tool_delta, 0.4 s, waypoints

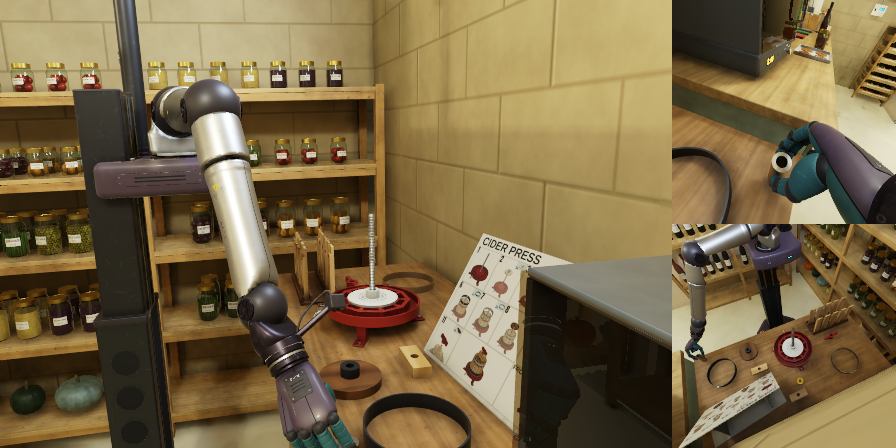R 2 448 594, 42 91 8, 19 0 -98, 25, tips 15 25 125, 24 65 126, 6 65 126, -10 40 66, -22 39 60. Base. Camera 515, -1 20 98, 100 3 0

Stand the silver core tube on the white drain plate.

R501500498500500500482t501517496i499492498m500495497r500500497l501501496
